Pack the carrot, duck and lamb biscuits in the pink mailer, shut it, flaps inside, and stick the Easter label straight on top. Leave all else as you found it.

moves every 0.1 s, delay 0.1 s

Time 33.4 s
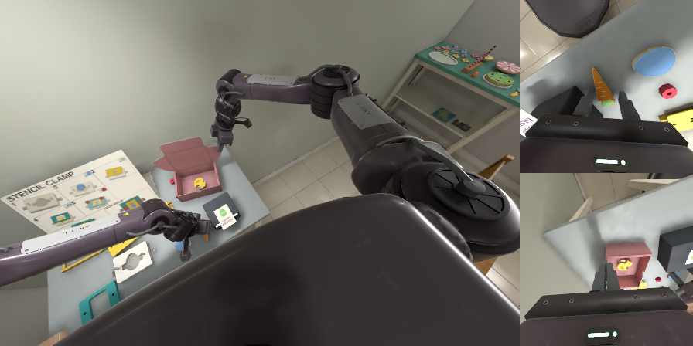C560 R455648363468594489533500405002e540561335 L441680290500598521400500503043e384572242

L500501499500500500497
hold
L500499499500500500497
hold
L500499500501500500497
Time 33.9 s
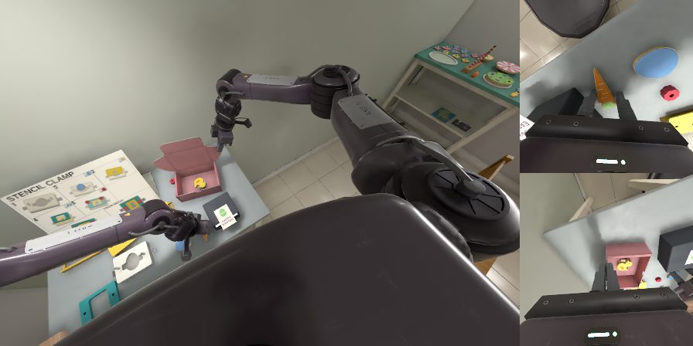C560 R455648363468594489533500405002e540561335 L441681290500598521400500503037e385573242

hold
L501499499500500500497
hold
hold
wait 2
L500497499
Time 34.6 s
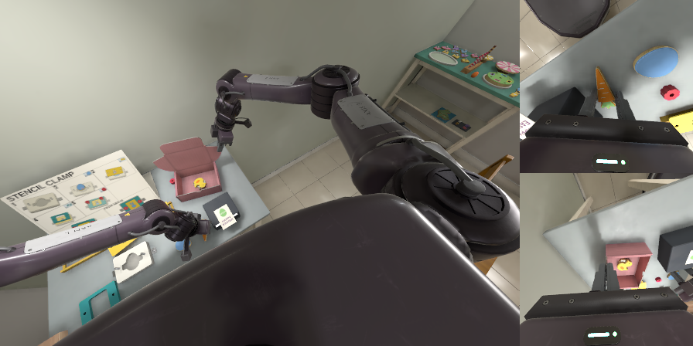C560 R455648363468594489533500405002e540561335 L441681290501598521400500503033e384573242

L500493499
L497484500
L492477503499499499500
L486472511497496497500e493481498
L480470521496494495500e494479500
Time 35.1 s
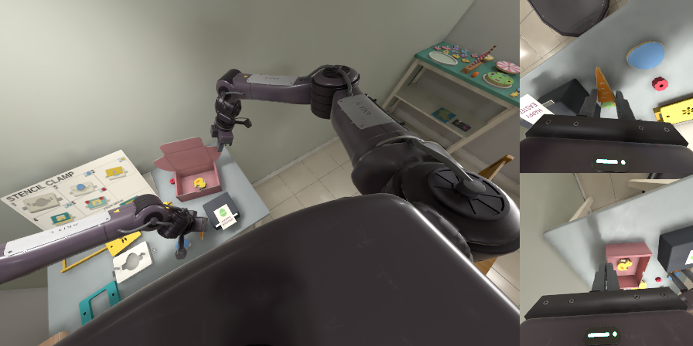C560 R455648363468594489533500405002e540561335 L438673291502598520400501501033e382570241

L481472533496493495500e499482508
L485476542495492495500
L491480548496492496500
L496484552498491499500
L499490553501491503500
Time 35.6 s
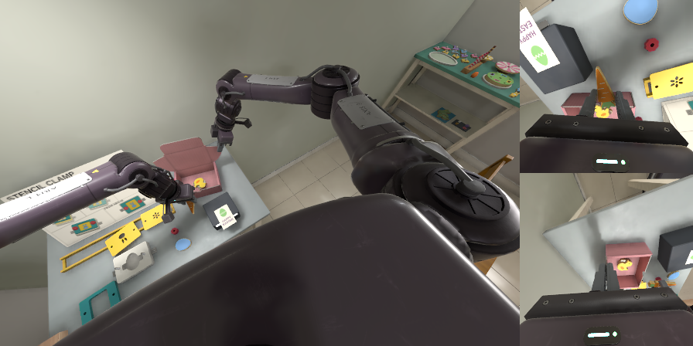C560 R455648363468594489533500405002e540561335 L430660313508599513401510486033e384562247

L499495552503491505500e530499537
L497500545504492506500
L497502538505493507500
L497504525504496506500
L498504514502498503500
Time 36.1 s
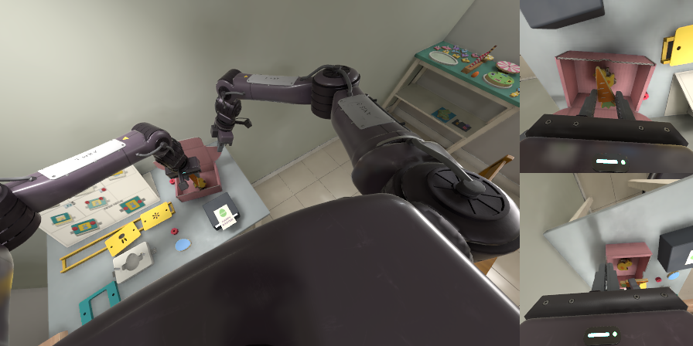C560 R455648363468594489533500405002e540561335 L429659338496598519404501472033e398562263

L498502505501499501500
hold
L499500498501500501500
hold
hold
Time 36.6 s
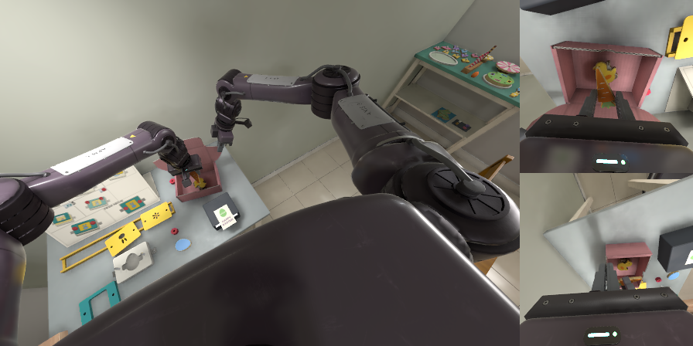C560 R455648363468594489533500405002e540561335 L428661341493598520404499471033e401563266

L500499499
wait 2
L501504498
L501510498
L500517498500499500500
L500522498
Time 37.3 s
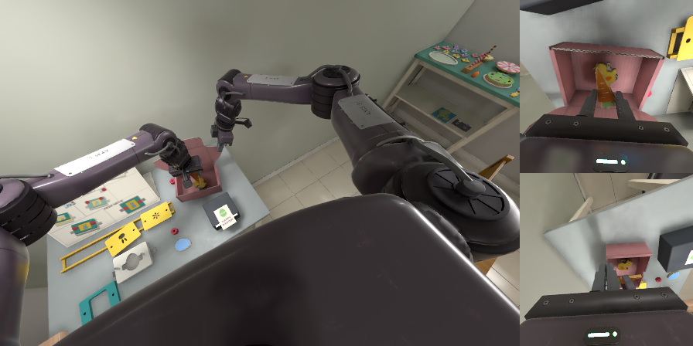C560 R455648363468594489533500405002e540561335 L428663341493598520404499471033e402564266

L501524498
L500520498e510510504
L500513498e508506504
L501506499500499500510
hold
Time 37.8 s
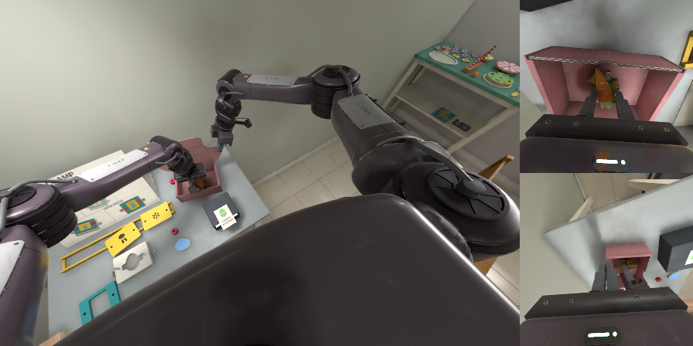C560 R455648363468594489533500405002e540561335 L428674340493598520405499470033e405570267

L500500498
hold
hold
hold
L500496499
L500491499501501499500
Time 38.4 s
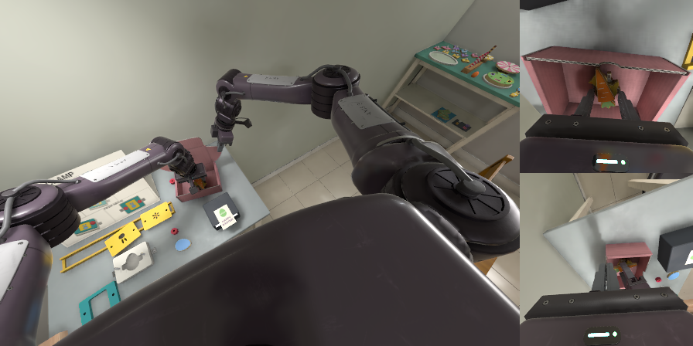C560 R455648363468594489533500405002e540561335 L428675340493598520405499469043e406570267

L499483498501503499500
L496475496502506499500
L491467494503512499500
L485462491504519498481e471474481
L480459489506524498500e468471474
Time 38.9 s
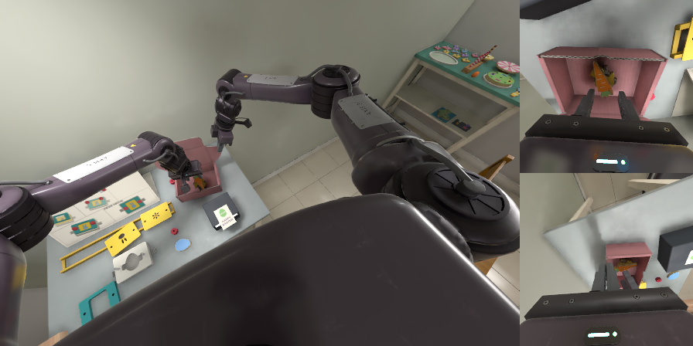C560 R455648363468594489533500405002e540561335 L426664339497597523402502479043e398564263

L476457488506527499500e470473470
L474458490505529500500e477474474
L474460493503529501500e484474481
L476463497502529502500e493476489
L478466502501530503500e500479499
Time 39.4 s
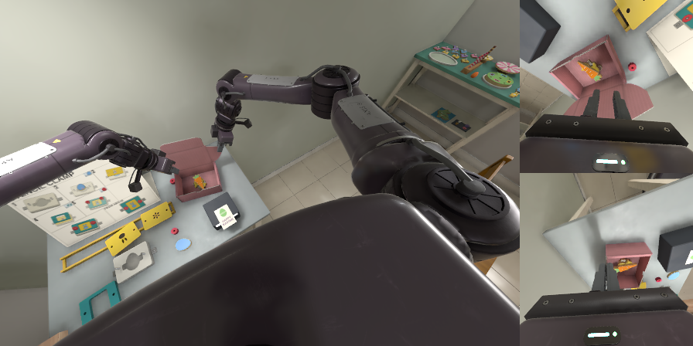C560 R455648363468594489533500405002e540561335 L414642335512595530405502530024e383549248

L477471506500530504500e508480510
L477476510499530504500
L477486512497530504500
L478494514497529504500
L482504512497525503500
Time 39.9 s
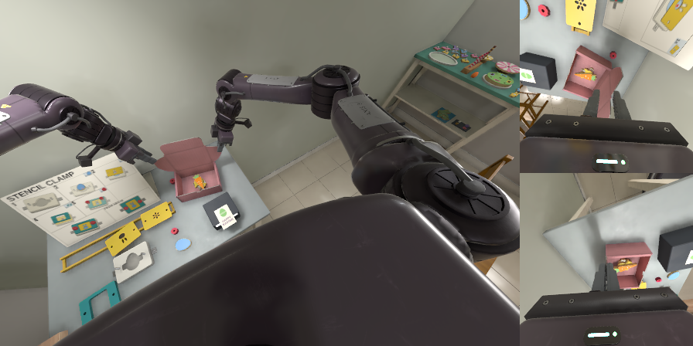C560 R455648363468594489533500405002e540561335 L400628339521596519436498577024e388538253

L486510508498522503500
L492511504499516502500
L497508501499510502500
L500505498499506501500
hold
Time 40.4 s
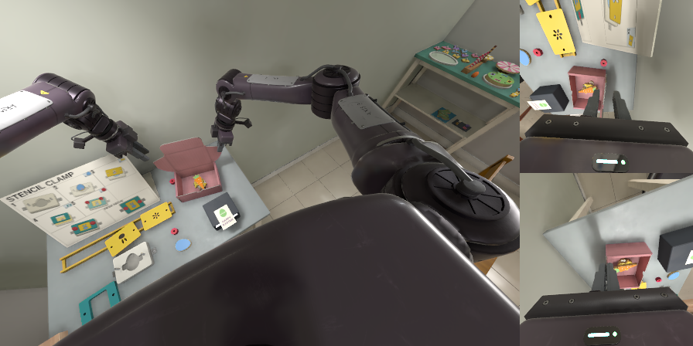C560 R455648363468594489533500405002e540561335 L394632343521597508467500595024e400540266

hold
L501500498
hold
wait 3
L501499497
L502499496
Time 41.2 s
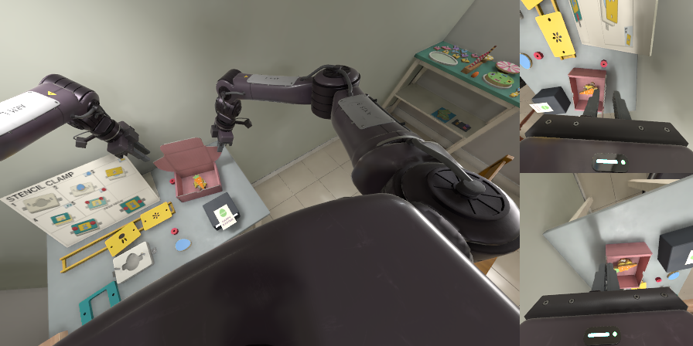C560 R455648363468594489533500405002e540561335 L394633344521597507469500595024e401541267

hold
hold
hold
R501499498500500500505 L502504497
L503509497
L505516497
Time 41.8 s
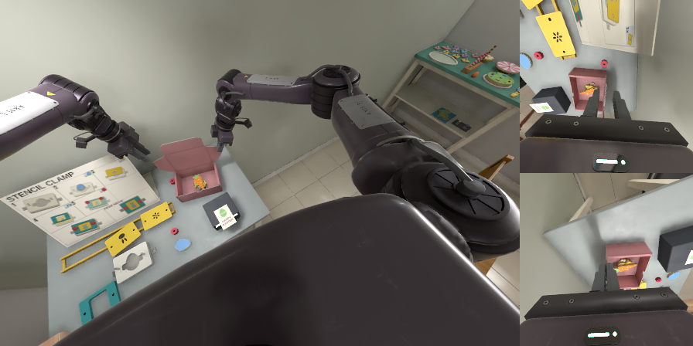C560 R455648363468594489533500405002e540561335 L394634343521597507469500595024e401541266

R501499498500501500500 L506521498500500500495
L506521498
L505517499
L503511499
R502499498500501500500 L502506498500500501495
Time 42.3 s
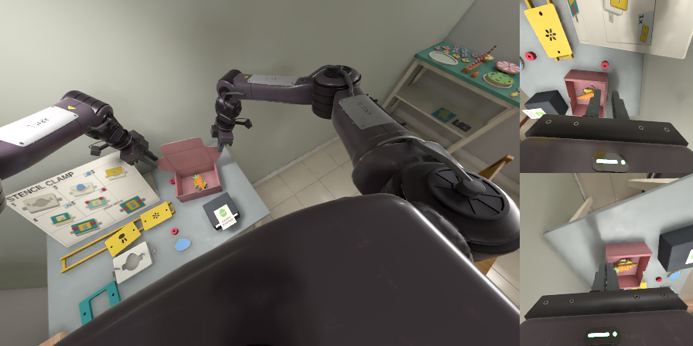C560 R455648363468594489532500405002e541561335 L396644344522597507470500595019e402547268

hold
L502500497501500500496
L501499497
R500499499 L500499497500500500497
hold
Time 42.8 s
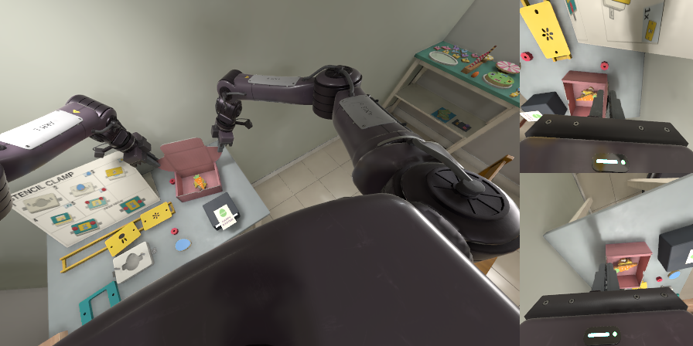C560 R456648363467594490531500405002e541561335 L397646344521597507470500595010e402548268

L501499497500500500497
hold
hold
R501499498500502500500 L502499497500498500500
R501499496500505500500 L502499496500495500500
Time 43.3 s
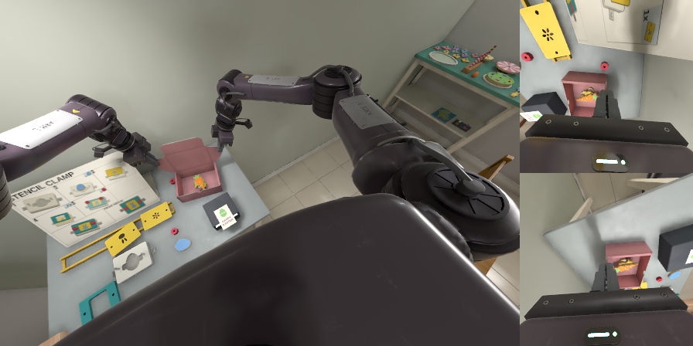C560 R455648363467594489531500405002e541561335 L397646344521598507470500595001e402548268

R502499494500511500500 L503500494500489500505
R501499491500517500500 L504500492500483500500
R501499488501523501500 L505500489501477500500
R500499486501527501500e510507499 L507500488501472500500
R498500485500530501500 L508500489501470499500
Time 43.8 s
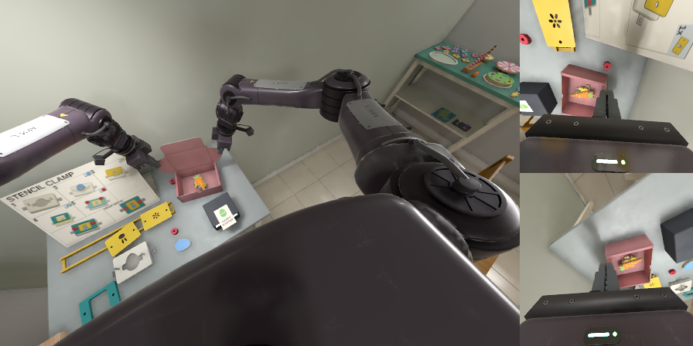C560 R456648360466594499506501400002e548564335 L398645341518598513446499584002e394548261

R497500486500531501500 L509500490501469499500
R495500486500532501500 L511500492501468499500
R494500487500532501500 L511500493501468499500
R493500487501531501500 L512500494502469499500
R492501488501531501500e475509497 L512501495502469499500
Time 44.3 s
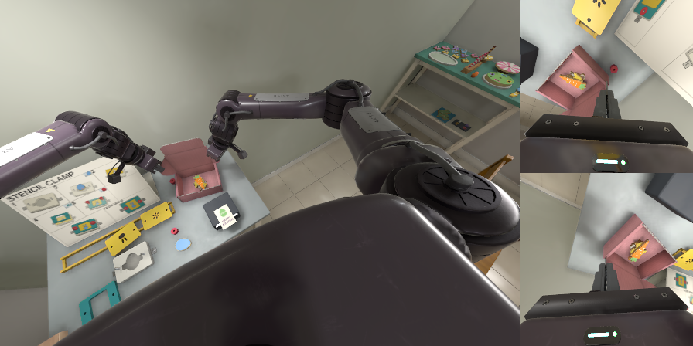C560 R455648353470593520449502414002e549569334 L402646337507597523408498540002e386552252

R491501488501531502500e473509496 L512501496503469498500
R492502489502529503500e472508495 L513501497504471498500
R493503489504526504500 L512502496506474499500
R494503490506522504500 L511504495509478500500
R496505490509516505500 L508505494511484501500e496507492
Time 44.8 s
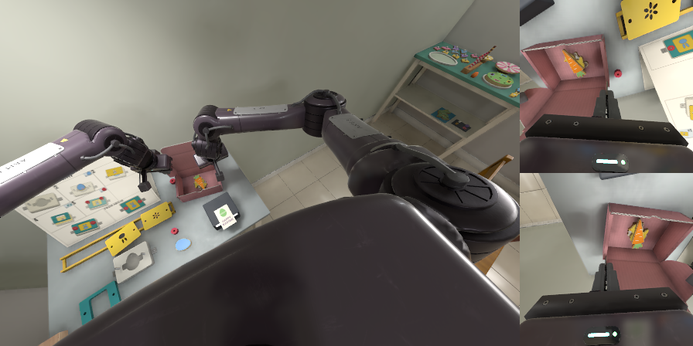C560 R450649348482591538411501455002e536574332 L409646335494595530401498485002e385557249

R498507491511511505500 L507506493512489502500
R500508491513506506500e497515492 L506508492514494503500
R502509491515503506500e504517492 L505509491516497503500
R502510491516501506500e506513494 L505510491517499504500
R503511492516500505500e503505498 L504511491517500505500
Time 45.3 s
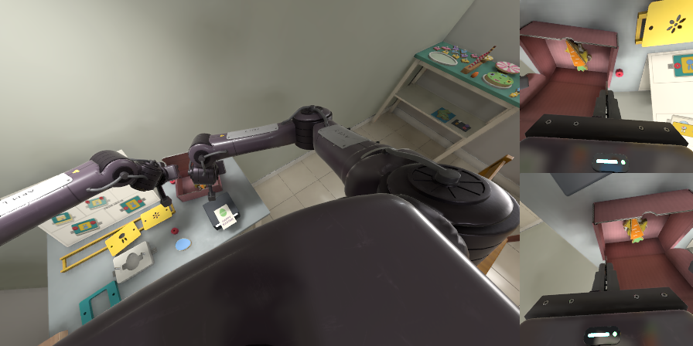C560 R449653344482577561404499473002e533582328 L412650332483585550406501466002e381561241

R503510493515500505500e497497501 L504510492515501505500
R503508495513500504500e492493502 L503509493513501504516
R502506497509500503500e491494501 L503506496509500503500
R501503499505500502500e493496501 L502503497505500502500
R501501499502500501500
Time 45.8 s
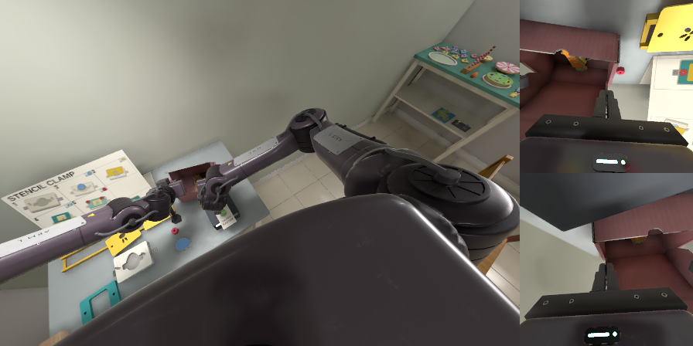C560 R450658341476558578404498472002e532582328 L413655328476567570406502466002e379565235

L501500499
hold
hold
L501499500
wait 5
L501499501
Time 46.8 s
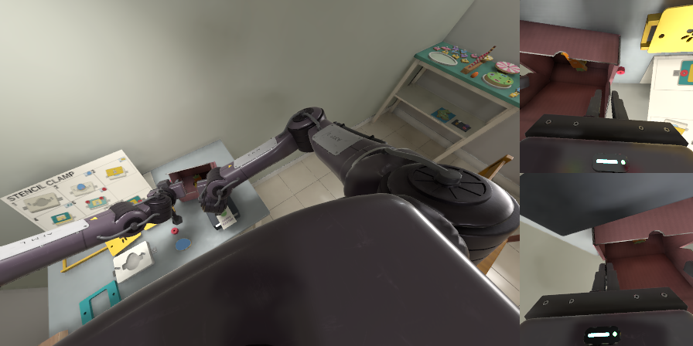C560 R450658341476556579404498472002e531581328 L413656328476566571406502466018e379565234

hold
hold
hold
L502498497
L502495494
L503489489500501500500
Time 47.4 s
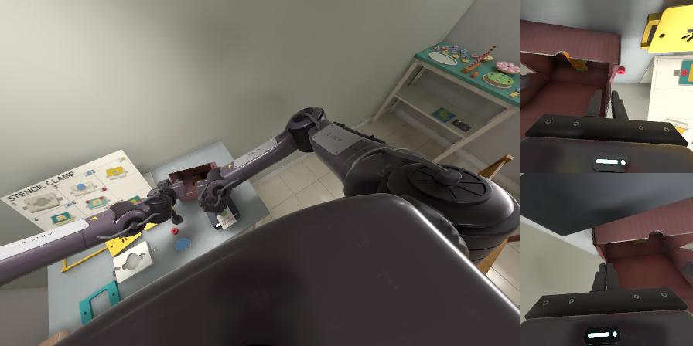C560 R450658340476556579404498472002e531581328 L413655328476566571406502466018e379565234

L502484485499503501500
L495480486496508503500
L488477489493515505500
L481473494490522508500e490469477
L478469498488526510500
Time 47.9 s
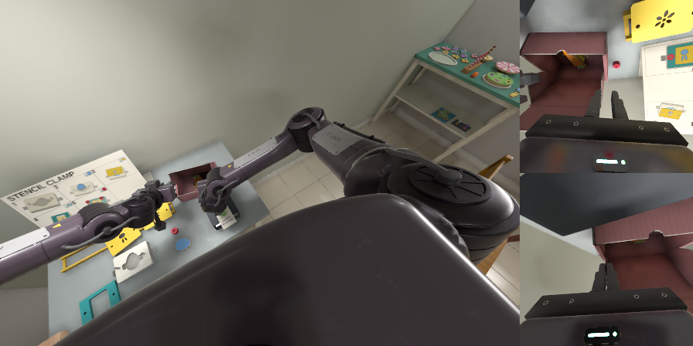C560 R450658341476556579404498472002e531581328 L410645322484570570402495483018e374558225

L481463505488529512500
L490460510488531514526
L504463516488530516500e506470524
L519469522489530518500e512469541
L531480525490530520500e520473554
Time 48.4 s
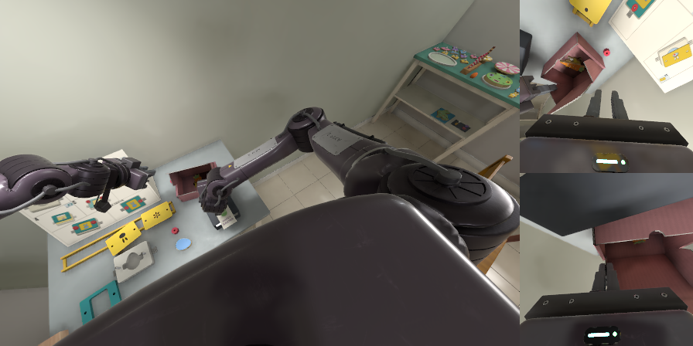C560 R450658341476556579404498472002e531582328 L405626327500582557413472540018e374542223

L538491524490528521500e527478559
L540500521491525521500e533483559
L538507518492523519500e536489554
L530510512494519516500
L523511507495514513500
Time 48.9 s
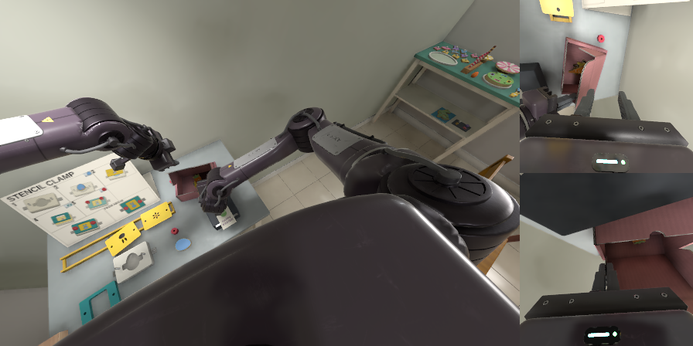C560 R450658340476556579404498472002e531582327 L424625338492590543457458580044e388530251

L515511500497509509500
L510510494499505505500
L507509488
L505510486500500500500
L504512486
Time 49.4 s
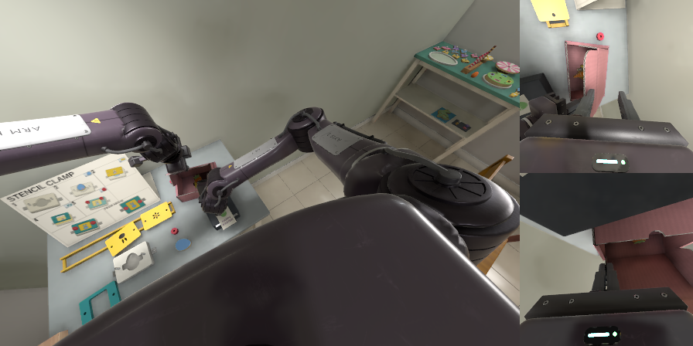C560 R450658340476556579404498472002e531582327 L430631337486590541472457586043e396531261

L504514488
L503518490
L502519493e502508504
L501519496
L500518499
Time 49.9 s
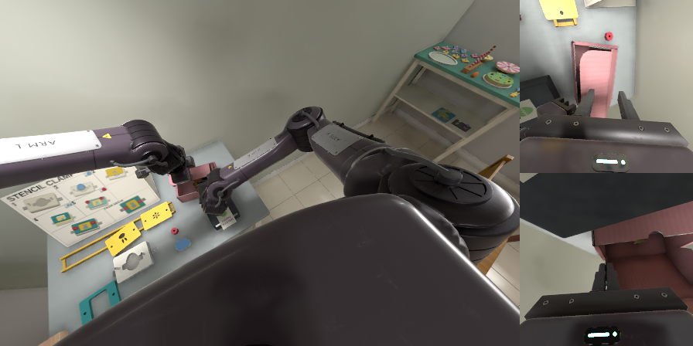C560 R450658340475555579404497472002e530581327 L432638333487590541472457586043e396534261

L500515500
L500511500
hold
R501499500500500500511 L500502497
L501499496
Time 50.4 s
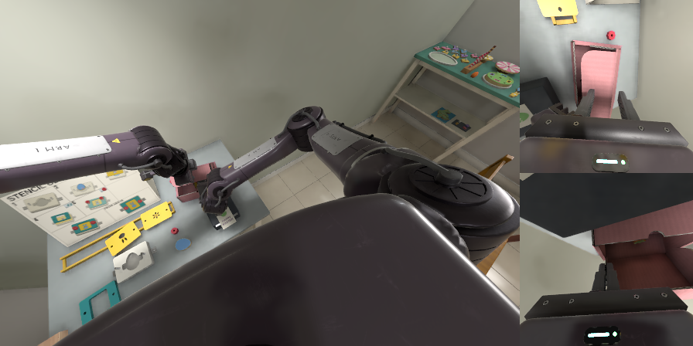C560 R450658340475556579404497472002e530581328 L431643334487590541472457586043e396537263

L501496495
L501496496
L500497497
L500498498
hold
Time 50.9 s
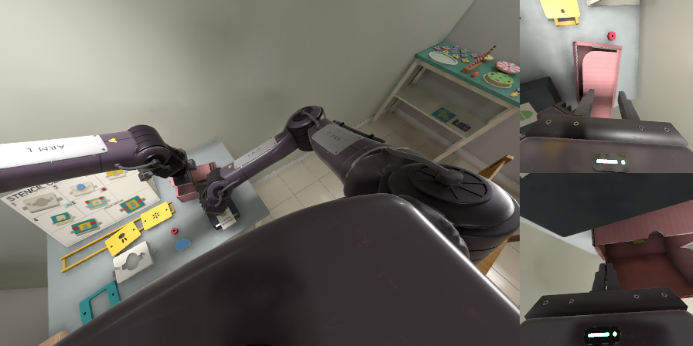C560 R450658340475556579404497472002e530581328 L432641333487590541472457586043e396536262

hold
hold
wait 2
R501499496
R503498492
R506498486500498499500
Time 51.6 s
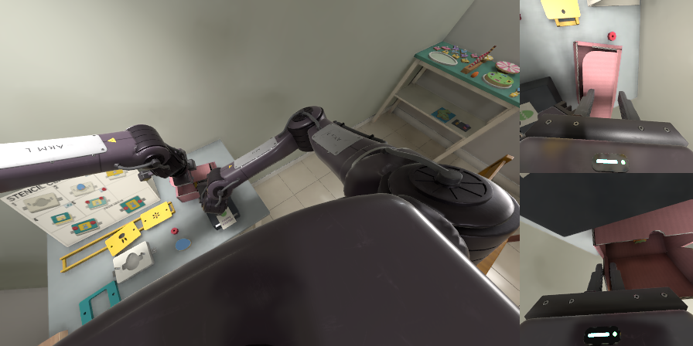C560 R450658340475556579404497472013e530581327 L432641332487591540472458586044e396536262

R510498483500495498496e513500502
R514497485499489494500e513487509
R518497491499482491500
R516495500501476488497e497444519
R514495507502474486500e491434516
